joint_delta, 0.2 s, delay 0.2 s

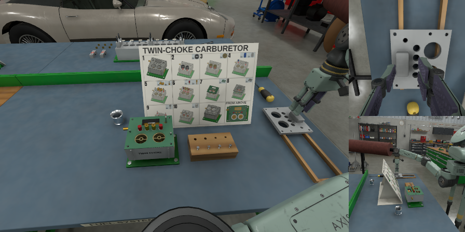R joints 65 104 -82 59 99 -105 -20, 747 -355 943, -1 1 -100, -28 96 1, 38. Torso joints 584. Base. Head 13 45. Camera 236 18 1316, 69 15 -70, 22 -98 0

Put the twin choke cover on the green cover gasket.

R493493496483487509487500 B500500500
